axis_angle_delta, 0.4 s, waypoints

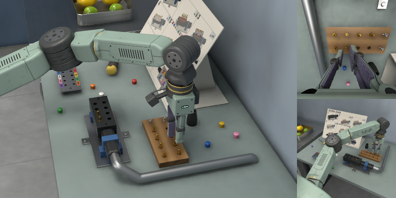R 834 -160 57, 0 0 -100, -2 100 0, 18. Camera 521 -1103 905, 19 78 -60, 97 -24 0

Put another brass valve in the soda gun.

position: 0.0 0.0 -1.4
